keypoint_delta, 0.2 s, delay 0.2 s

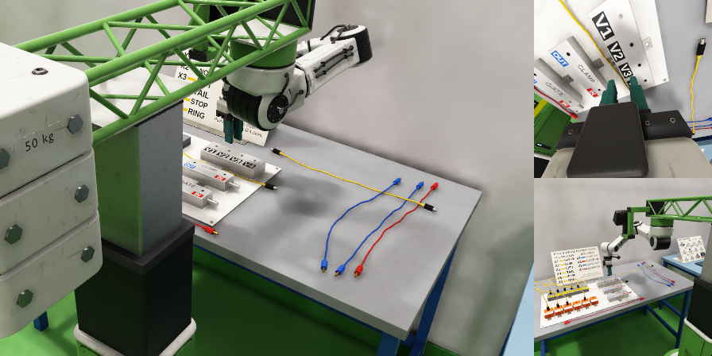R -31 843 1581, 5 100 -5, 72 0 70, 26. Base. Camera 1813, 4 53 85, 100 -8 0

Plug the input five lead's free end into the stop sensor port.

R520548519573458411578458406 B500500500
